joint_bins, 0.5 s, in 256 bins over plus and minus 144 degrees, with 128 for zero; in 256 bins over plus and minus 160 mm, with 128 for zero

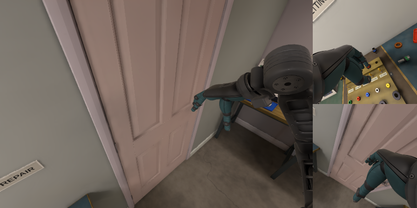R joints -1 70 49 136 85 -107 31, 344 -400 509, 0 0 -100, 100 0 0, 96, tips 15 -12 123, 21 106 124, 4 106 125, -13 107 122. L joints -10 32 21 113 39 -73 -4, 460 460 164, 0 0 -100, -100 0 0, 30, tips 15 -24 124, 24 -69 125, 7 -69 125, -10 -41 66. Torso joints 716. Base. Head -43 40. Camera 223 -57 831, 56 -52 -64, -68 -74 0

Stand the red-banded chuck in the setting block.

128 128 128 128 128 128 128 255 128 128 128 128 128 128 128 128 128 128 128 128 128 128 128 128 128 128 128 79 128 128 128 128 128 128 128 128 128 128 128 128 128 128 128 126 128 128
